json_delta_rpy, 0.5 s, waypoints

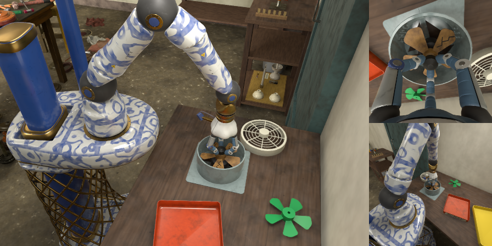R 460 2 92, 1 0 -100, 82 57 1, 24, tips 0 -20 146, 18 10 146, -17 10 146. Base. Camera 404 -755 879, -8 74 -66, 99 10 0

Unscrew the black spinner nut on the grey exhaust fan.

{"arm": {"position": {"x": 0.0, "y": 0.9, "z": -1.1}, "rotation": {"roll": -0.4, "pitch": -0.3, "yaw": 62.6}, "grip": 0.06, "thumb": {"thumb_x": 0.0, "thumb_y": 17.5, "thumb_z": -8.1}, "index": {"index_x": -22.5, "index_y": -12.7, "index_z": -13.1}, "middle": {"middle_x": 23.4, "middle_y": -11.3, "middle_z": -13.0}}, "base": {"forward": 0.1, "left": 0.0, "turn_left": 0.0}}
